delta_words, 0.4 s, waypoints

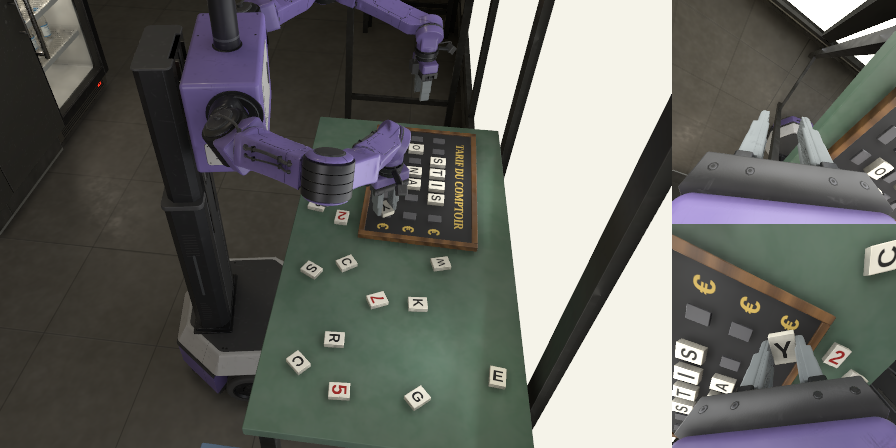R 129 1013 1047, 0 100 0, -89 0 -45, 32. L 276 1012 1565, 0 100 0, 24 0 -97, 41. Base. Camera 1896, 0 72 70, 100 -1 0

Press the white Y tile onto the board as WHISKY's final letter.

R right 10 down 7 away 63 ccw 36 close 10 L down 1 tipaway 0 B500500500
